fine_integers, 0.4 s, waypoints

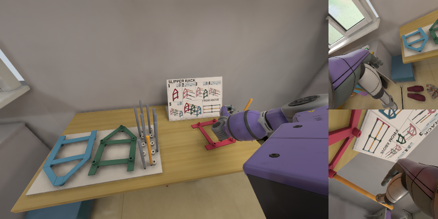R 349 -697 154, -28 -96 -2, 96 -28 5, 13, tips 15 27 125, 15 67 126, 7 44 74, -10 40 66. L 295 456 366, 0 0 -100, -100 0 0, 96, tips 15 12 123, 21 -106 124, 4 -106 125, -13 -107 122. Base. Head -34 38. Camera 140 -48 590, 65 -44 -62, -56 -83 0
34850,-69718,15444,14554,10343,-13703,1294,1510,2733,12467,1502,6692,12581,651,4362,7386,-1000,4006,6600,29507,45602,36637,22202,-22227,52,9600,1502,1201,12308,2111,-10567,12423,398,-10621,12530,-1256,-10690,12154,0,0,0,-5930,6626

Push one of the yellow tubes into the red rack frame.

35278,-68487,19255,16650,11687,-12296,1299,1523,2723,12469,1491,6622,12576,647,4372,7380,-999,4006,6610,29490,45613,36640,22201,-22227,57,9600,1502,1201,12308,2111,-10567,12423,398,-10621,12530,-1256,-10690,12154,-1,-16,-1,-5928,6625
